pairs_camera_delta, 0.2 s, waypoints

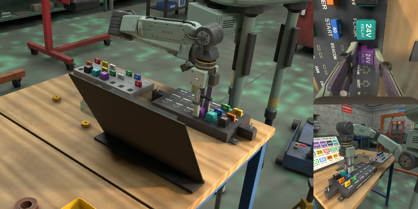R 139 15 1206, -6 89 46, -63 32 -70, 27. Base. Camera 1487, 5 -88 -47

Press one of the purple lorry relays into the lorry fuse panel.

position x=+0 y=-2 z=-1 rotation rx=+0.4 ry=+0.4 rz=-0.1 grip=-27 | base forward=+0 left=+0 turn_left=+0.0
